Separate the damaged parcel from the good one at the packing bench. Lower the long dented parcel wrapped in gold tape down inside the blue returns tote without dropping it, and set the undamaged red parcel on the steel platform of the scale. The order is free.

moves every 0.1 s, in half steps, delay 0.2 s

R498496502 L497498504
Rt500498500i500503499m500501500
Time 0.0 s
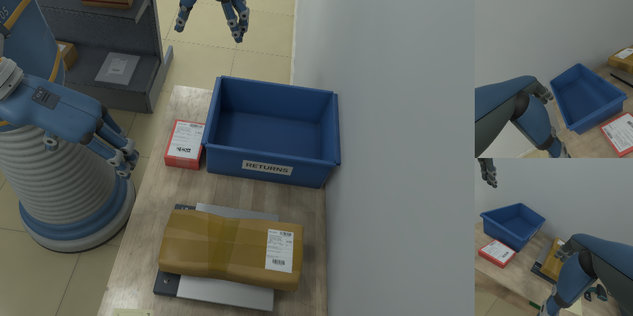C555 R426666365500600500599500487154t526483696i537667699m507668700r478668694e351518422 L488664479500600500401500513153t526517696i537333698m507332700r478331694e394533552

Rt501489496i500515493m500507496r500503498
Rt499479489i500521488m500517489r500510493 L498496502
R497498504t505472482i500526480m500527479r500526483
Rt500476481i500521481r500527480
Rm500510489r500518485
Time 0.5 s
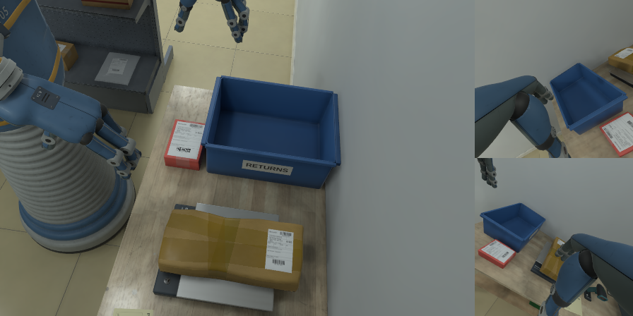C555 R426666365500600500599500487154t527472692i537678694m507675695r478672691e351518422 L488664479500600500401500513153t526517696i537333698m507332700r478331694e394533552

Rt496494493i500507492m500508492r500507492
Rt496498497r500505494
Rt499501499i500499500m500503499r500502499
R504500499498496500500t501506503i500494506m500496505r500496505 L498498512
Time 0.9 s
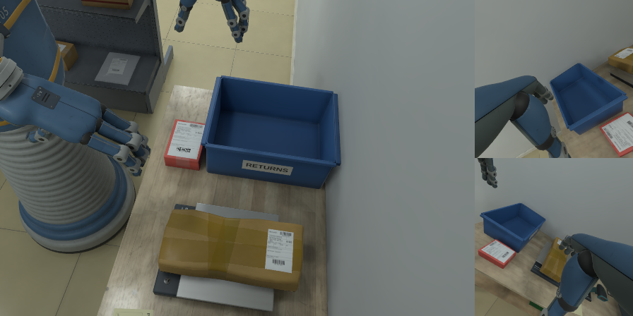C555 R426666365500600500599500487154t527449674i537699675m507695677r478697672e351518422 L488664479500600500401500513153t526517696i537333698m507332700r478331694e394533552

R513502494496490497500r500495505 L500498529
R531508490494482497500t501505503i500494505m500495505r500494505 L505498556
R548514483491472494500t500503506i500496503m500496504r500497503 L510498585
R563518480489464494500t500503506i500499500m500499500 L511498608
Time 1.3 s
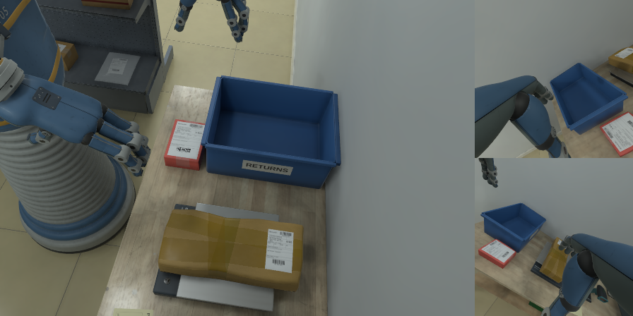C555 R427666365500600500599500489154t526453675i537695678m507696678r478696674e352519421 L488664481500600501401500513153t526517696i537333698m507332700r478331694e394533553

R570524477487458493500t500505503i500496503m500498501r500499501 L514498627e498512591
R574524476487458491500t500499499i500499501m500499501 L515498631e496516593
R574524474485456491500t500501501i500501500m500501500 L514498627e495518589
R575524472486456489500t500504503i500498500m500498500 L511498608
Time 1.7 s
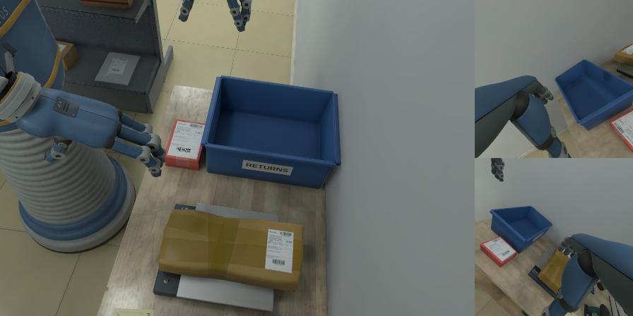C555 R437670361503600495600497508154t527457681i537692680m507693681r478693677e360522413 L491664496500600500401500513153t526517696i537333698m507332700r478331694e392533565

R575524472486456489500t500500501i500501500m500499501 L508496585
R573524470486458489500t500501500i500498501m500498501 L504498554
R575524470486458489500t500504502i500497502m500498501 L501498527
R573526470486456489500t500498499i500501500m500501500
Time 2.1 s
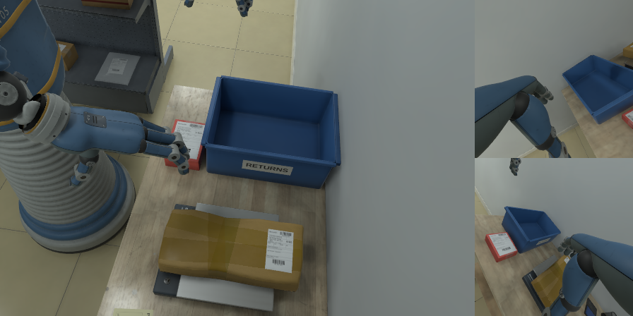C555 R450674357509599489594495534154t527460682i537690681m507692681r478693677e369529403 L493664515500600499401500514153t526517696i537333698m507332700r478331694e389535580

R575526470486456489500t499496498i500502499m500501500
R573526470486456489500t499494497
R575524470488458487500
R573524470488458489500 L496496501
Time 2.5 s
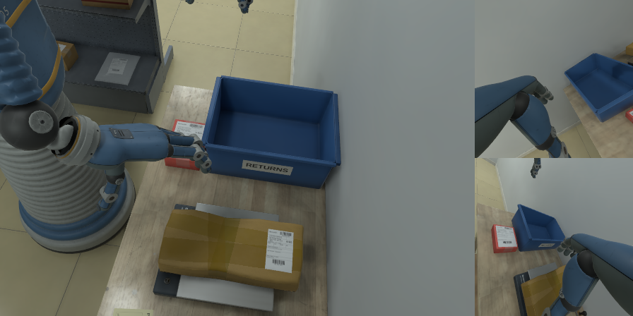C555 R463679351516597485582495557154t527458682i537691682m507692682r478693677e378537394 L494664518500600500401500513153t526517696i537333698m507332700r478331694e389535582

R573524470486458489500t500501500
R573526470486456489500t500501501
R575526470486456489500t500502501
R575530470486456489500
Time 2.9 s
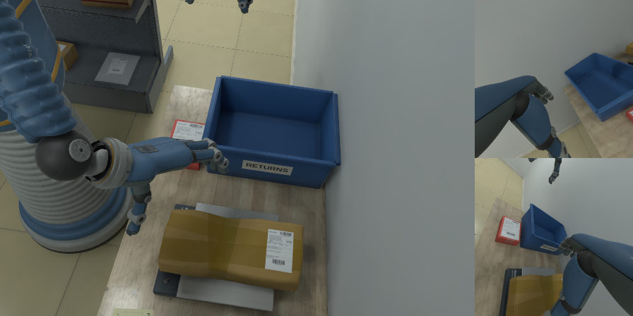C555 R476683346525596484565496576154t526455680i537691681m507692682r478693677e386547386 L493664518500600500401500513153t526517696i537333698m507332700r478331694e388535582

R575532470486458489500
R575540470486458487500
R580548469486458487500
R575564470488460489500
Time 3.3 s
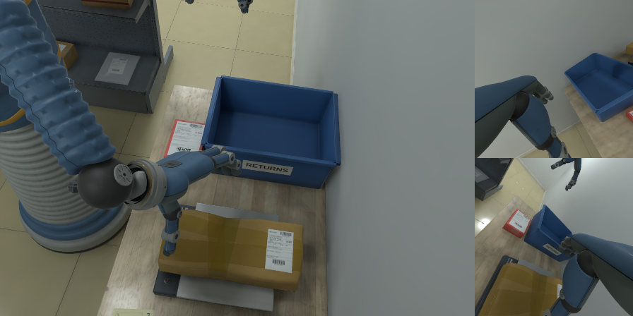C555 R490689341533593484542500591154t526457681i537691681m507692682r478693677e394561378 L494664518500600500401500513153t526517696i537333698m507332700r478331694e388535582

R571580473488466489500
R555582480492476490500
R535572489494486491500
R517548495
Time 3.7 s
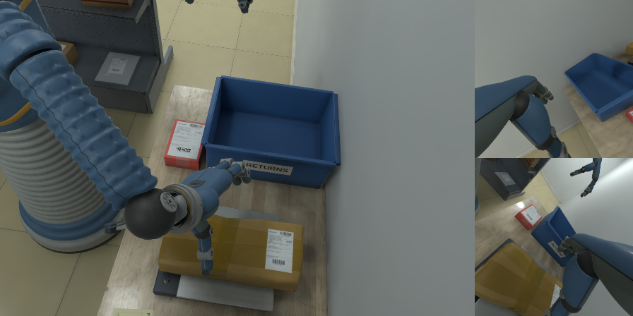C555 R503698336540591488519505598154t526457681i537691681m507692682r478693677e401583370 L493664518500600500401500513153t526517696i537333698m507332700r478331694e388535582

hold
hold
hold
hold
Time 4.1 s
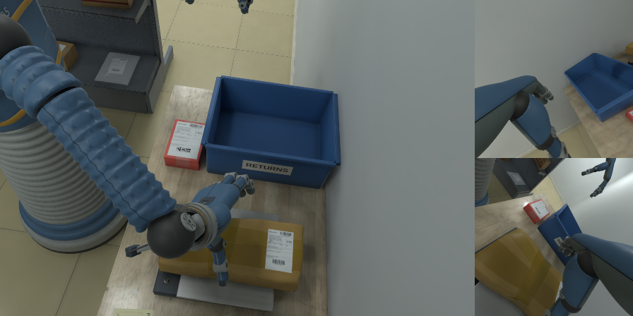C555 R508709334543589489512507599154t526457681i537691681m507692682r478693677e404596366 L493664518500600500401500513153t526517696i537333698m507332700r478331694e388535582

hold
hold
hold
L493496503
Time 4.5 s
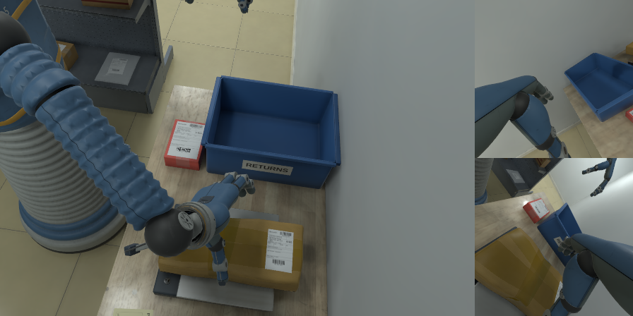C555 R508709334544589488513507599154t526457681i537691681m507692682r478693677e404595366 L493664518500600500401500513153t526517696i537333698m507332700r478331694e388535582

L493496505
hold
hold
hold
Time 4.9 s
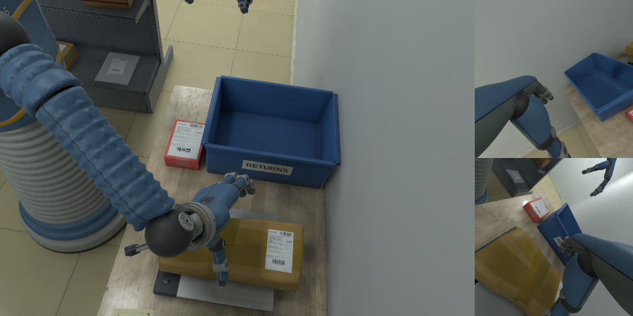C555 R508709334544589488513507599154t526457681i537691681m507692682r478693677e404595366 L493664518500600500401500513153t526517696i537333698m507332700r478331694e388535582

R497500504t500499500i500499501m500499501r500499501
R500512502t500505502i500495504m500495504r500495504
R502530500
R506558499i500495504m500495504r500495504
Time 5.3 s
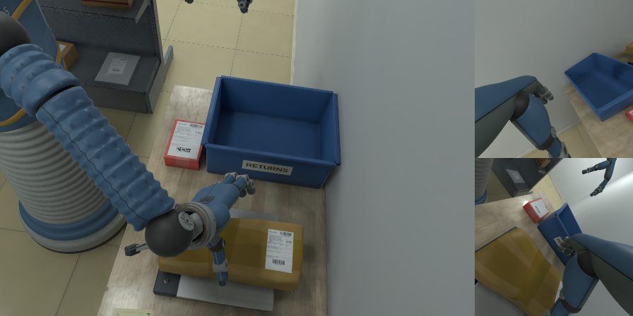C555 R509709334544589488513507599154t526457682i537691681m507691683r478692677e404595366 L493664518500600500401500513153t526517696i537333698m507332700r478331694e388535583

R511578498t500504503i500496504m500496504r500495504
R511584498t500505503i500496504m500496504r500496504
R510574500i500495504m500495504r500495504
R506556501i500494504m500495504r500495504
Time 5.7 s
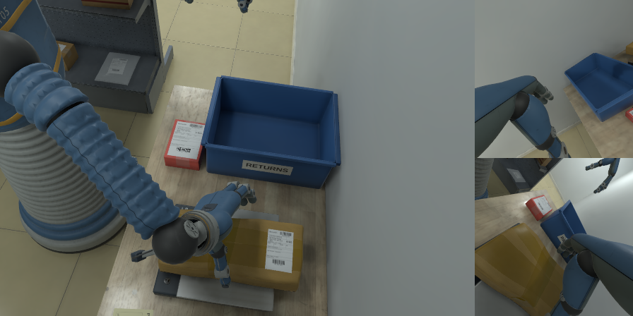C555 R510719334543589488513507599154t526464685i537685687m507685688r478685683e405603365 L493664518500600500401500513153t526517696i537333698m507332700r478331694e388535583

R502540502t500501501i500494504m500495504r500494504 L495496503
R498522502t501502502i500495504m500495504r500495504
Rt500503502i500495503m500494503r500494503
Rt500504502i500494503m500494503r500494503
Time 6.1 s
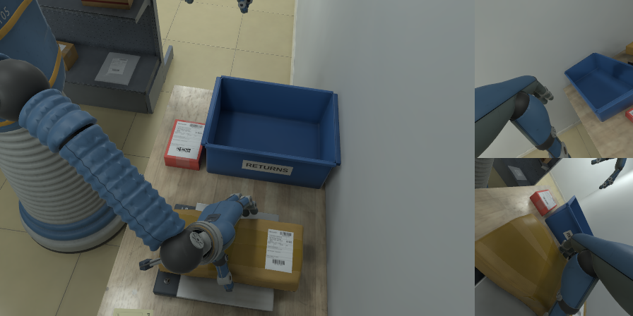C555 R512729333544589488513507599154t526468687i537678692m507679693r478679688e405616362 L493664518500600500401500513153t526517696i537333698m507332700r478331694e388535583

Rt500504502i500499500m500494503r500494503
Rt500504503m500495503
Rm500495503r500496502
Rt500498500m500495502r500496502
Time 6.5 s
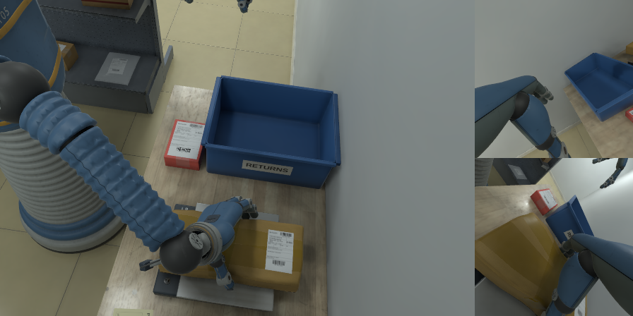C555 R512730333544589488513507599154t526473690i537675694m507672697r478672692e404617362 L493664518500600500401500513153t526517696i537333698m507332700r478331694e388535583

Rt500498498m500495501r500496501
Rt501507502i500496501m500498500r500498501
Rt500521506i500490503m500495500
R493494503500500500500t500533508i500483505m500491501
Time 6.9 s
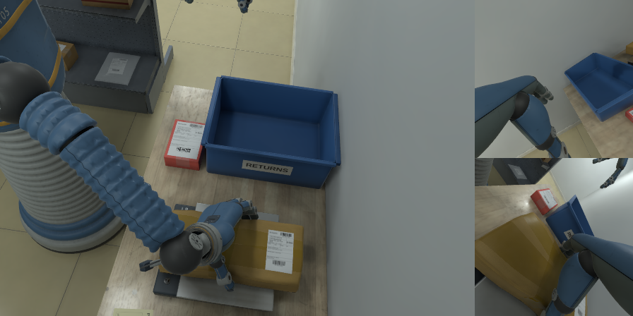C555 R512730333544589488513507599154t526472690i537676693m507667699r478667693e404617362 L493664518500600500401500513153t526517696i537333698m507332700r478331694e388535583

Rt500533506i500483505m500487501r500494501
Rt501529505i500483505m500485502r500493502
L498498502
Rr500492502
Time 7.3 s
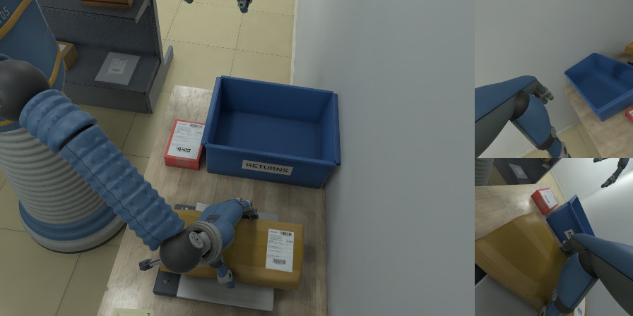C555 R512730333544589487513508599154t526482694i537673694m507670699r478668693e405617363 L493664518500600500401500513153t526517696i537333698m507332700r478331694e388535583

Rt499526504r500493502
hold
R494498501
R494490501
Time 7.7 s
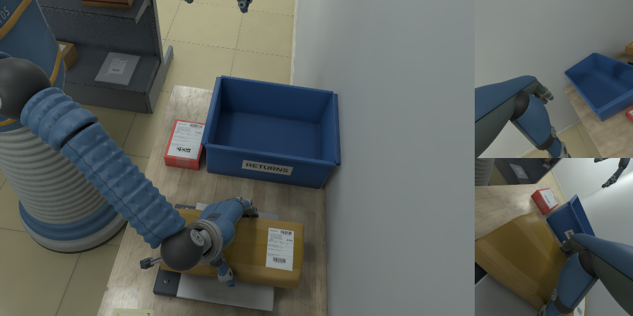C555 R512730334544589487513509599154t527482695i537673694m507670699r478669694e405616363 L493664518500600500401500513153t526517696i537333698m507332700r478331694e388535583

R494478499
R494456499
R496430501
R495412503t495525503i500481506m500483502
R495412507e497476493
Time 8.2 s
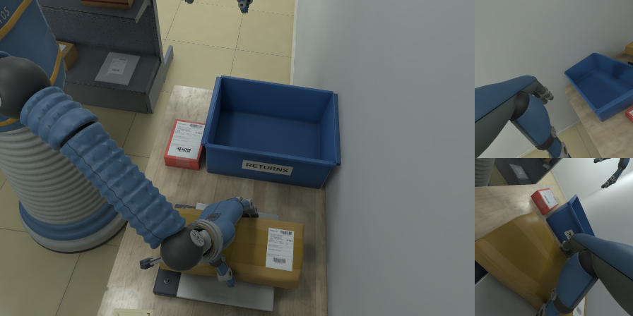C555 R512729333544589487513508599154t529482695i537674693m507671699r478669694e405615363 L493664518500600500401500513153t526517696i537333698m507332700r478331694e388535582

R493428507t492525503
R495456507
hold
Rt492524503i500480506m501482502r501492502
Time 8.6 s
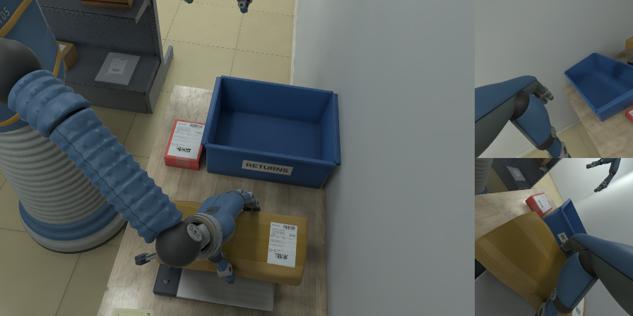C555 R512717333545589488513507599154t530482695i537675693m507671699r478669694e404605364 L493663518500600500401500513153t526517696i537333698m507332700r478331694e388534583

hold
Rt491524503
R493488505 L495496503
hold
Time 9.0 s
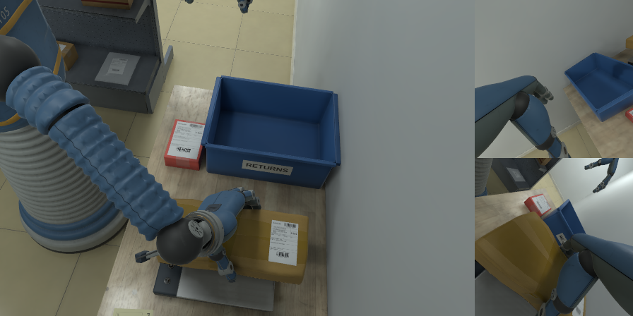C555 R512716333544589488513507599154t529482695i537674693m508671699r479669694e404605364 L493664518500600500401500513153t526517696i537333698m507332700r478331694e388535583

R496482509t492523503
R498470518
R506446534
R510422553
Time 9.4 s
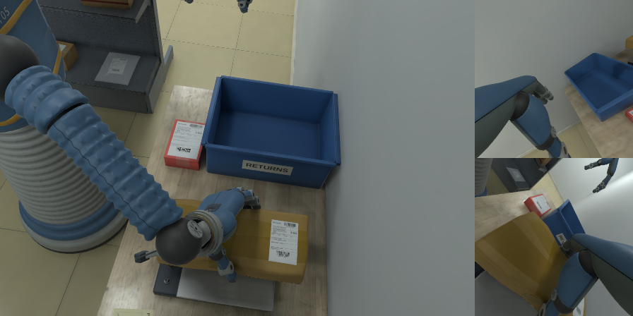C555 R512715333544589488513507599154t527481695i537674694m508671699r479669694e404604364 L493663518500600500401500513153t526517696i537333698m507332700r478331694e388535583

R516402573
R519394587
R523398598
R528406605
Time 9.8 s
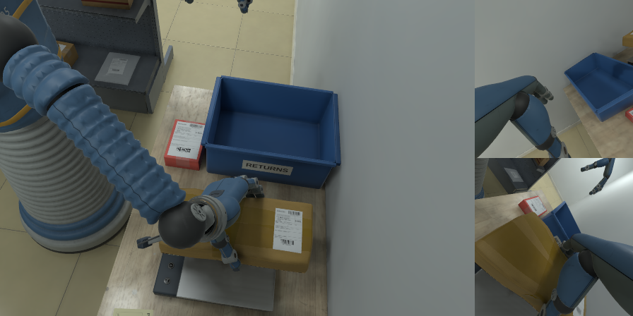C555 R514706340545589488513507599154t527481695i537673694m508671699r479669694e405595369 L493664518500600500401500513153t526517696i537333698m507332700r478331694e388535583

R531420612t493522503i500481506r500491502e512484562
R534432619500500502500e512492562
R534446627e512498564
R533458631498498500500
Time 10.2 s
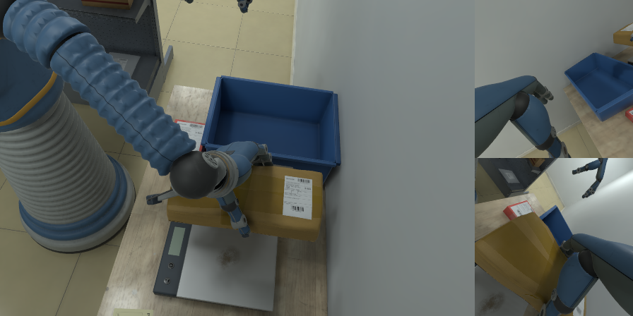C555 R519692356544589487513507599154t527481695i537673694m508671699r479669694e405584381 L493664518500600500401500513153t526517696i537333698m507332700r478331694e388535583

R535468633
R535480633
R535488633500498498500
R535492633
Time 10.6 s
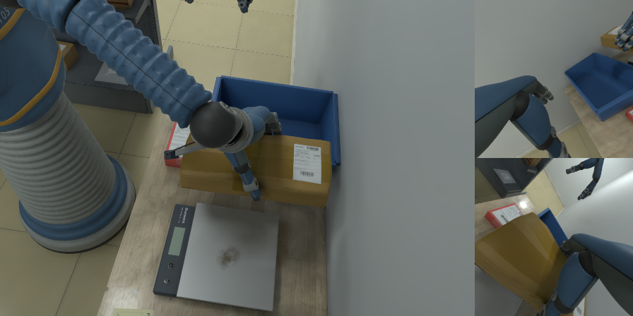C555 R526685377544589486513509599154t526480695i538673694m508670699r479669694e406579394 L493664518500600500401500513153t526517696i537333698m507332700r478331694e388534582

R535496631t494522503i499480506m500482503
R533500631500500498500
R533504631
R534508629
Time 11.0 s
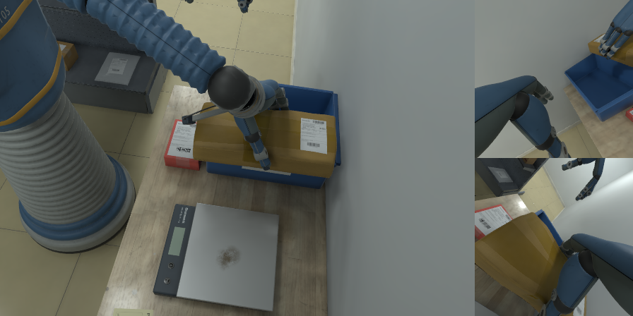C555 R532685399544589486512510599154t526480695i538673694m508670699r479669694e408582407 L493664519500600500401500513153t526517696i537333698m507332700r478331694e388534582

R532514627500498498500
R529516620
R525516603t495522503m500482502
R517512581
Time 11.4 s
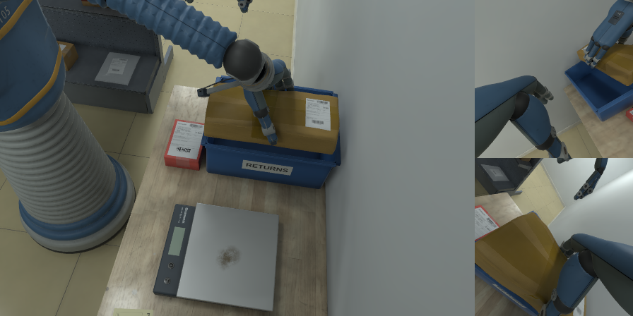C555 R539688420543589485513510599154t526480695i538673694m508670700r479669694e409589417 L493664519500600500401500513153t526517696i537333698m507332700r478331694e388534582

R508506551
R500498522
hold
hold
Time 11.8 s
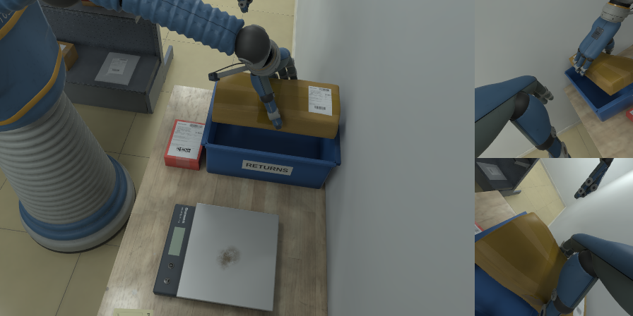C555 R543692436543589485512511599154t527480695i537673694m508670699r479668694e411598422 L493664519500600500401500513153t526517696i537333698m507332700r478331694e388534582

hold
R491490496
R490492498
R491502496500502498500
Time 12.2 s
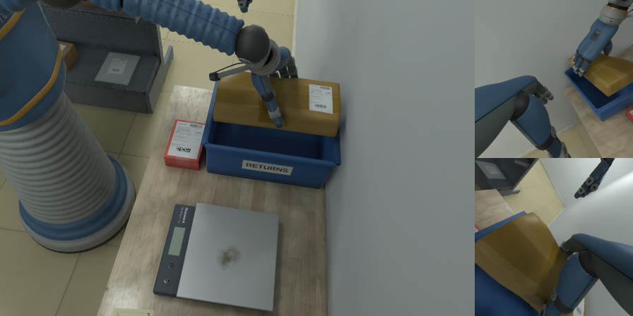C555 R544692437544588485512510599154t527480695i537673694m508670699r479668694e411599422 L493664519500600500401500513153t526517696i537333698m507332700r478331694e388534582

R491510492502502498500t496522503
R492520490502502498500
R492524490502502498500
R491526494
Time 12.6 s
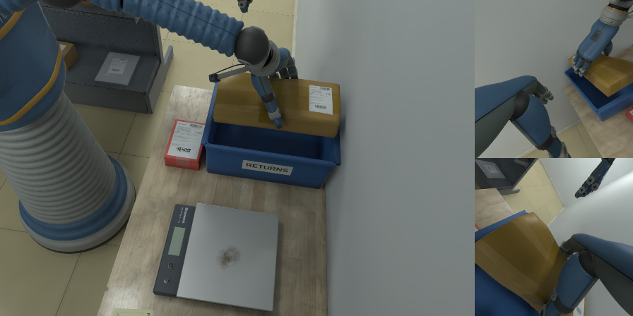C555 R544693437545588485513510599154t527480695i537673694m508670699r479668694e411599422 L493664519500600500401500513153t526517696i537333698m507332700r478331694e388534582

R491528496
R488530500
R490534500
R490546498
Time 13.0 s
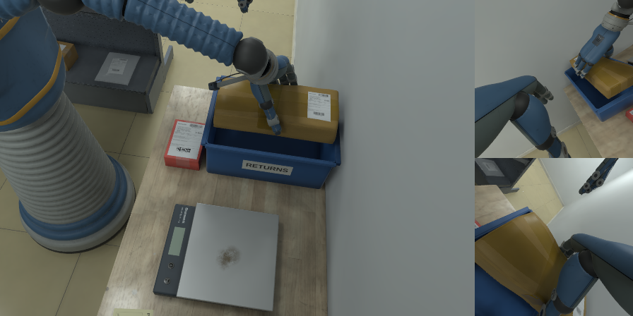C555 R544699436545588486514509599154t528480695i537673694m508670699r479668694e411602422 L493664519500600500401500513153t526517696i537333698m507332700r478331694e388534582

R491562496
R489578496
R489580496
R488568498
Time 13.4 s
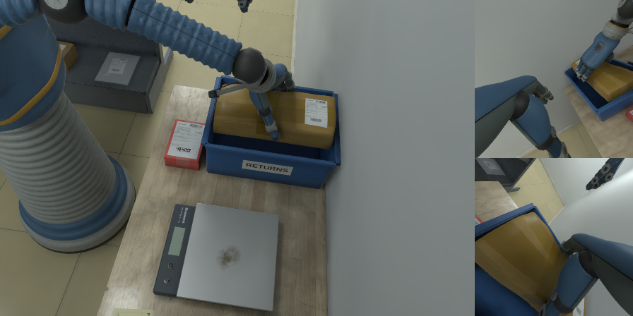C555 R544708436544588485514509599154t528480695i537673694m508670699r479668694e412608421 L493664519500600500401500513153t526517696i537333698m507332700r478331694e388534582

R486550499
R486524499
hold
hold
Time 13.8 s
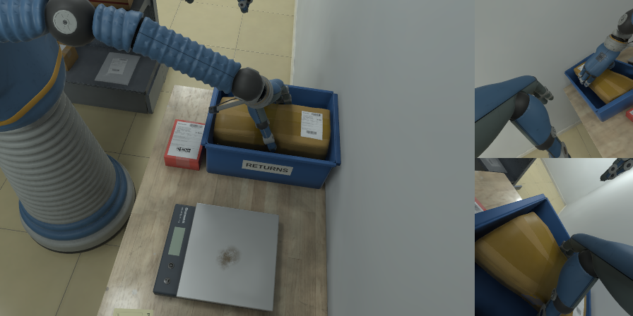C555 R544722435544588485514509599154t528480695i537673694m508670699r479668694e413619418 L493664519500600500401500513153t526517696i537333698m507332700r478331694e388534582

hold
hold
hold
R486494497 L496502497
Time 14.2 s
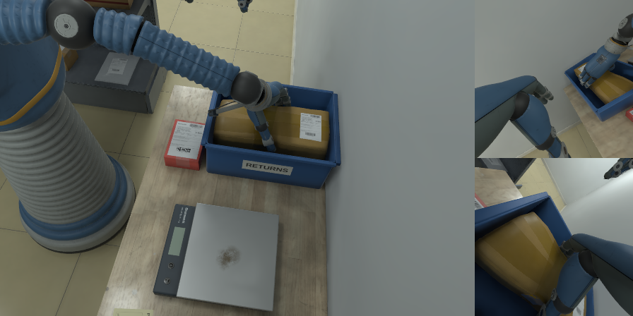C555 R544723436545588486514509599154t528480695i537673694m508670699r479668694e413621418 L493664519500600500401500513153t526517696i537333698m507332700r478331694e388534582

R486506497e501552474 L496514497e519532496
R486524499e501570474 L494532497e519550496
R486542497e501590476 L494550499e520566494
R488554498e498606477 L496564499e524572492
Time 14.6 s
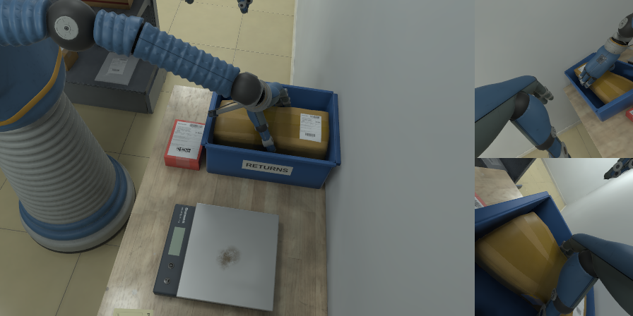C555 R544725436545588486514509599154t528480695i537673694m508670699r479668694e413621417 L493665519500600500401500513153t526517696i537333698m507332700r478331694e388535582

R488552498e498604479 L498560498e524570492
R488546500e500596482 L496554497e521568496
R486542499e499588484 L494548497e519568498
R486530499e499580485 L494540499e514566501
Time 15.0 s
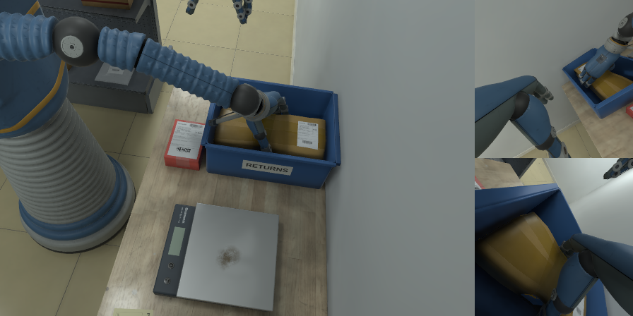C555 R544735436545588486514509599154t528480695i537673694m508670699r479668694e413631416 L493676519500600500401500513153t526517696i537333698m507332700r478331694e389543582

R484518499t494523503e500568488 L494528499e514558503
hold
hold
hold
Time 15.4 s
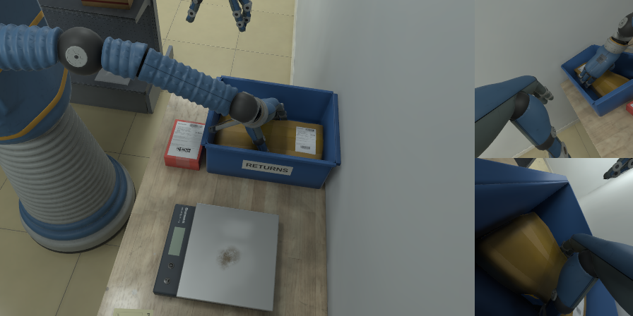C555 R544741436545588485514510599154t527480695i537673694m508670700r479668694e413638417 L493682519500600500401500513153t526517696i537333698m507332700r478331694e388552582

hold
hold
hold
R489498496t496516503i500486504m500487502r500494502
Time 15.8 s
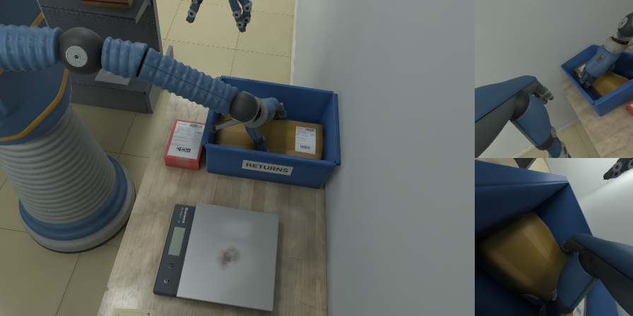C555 R544741436545588485514510599154t527480695i537673694m508670699r479668694e413639417 L493682519500600500401500513153t526517696i537333698m507332700r478331694e388553582

Rt499505501i500496502m500496501r500498500
R490494498t500499500i500501500m500501500r500501499
R488492498t500498500i500502499m500502499r500502499
Rt500499500i500502498m500503498r500503498
Rt501500500i500503497m500504497r500505498
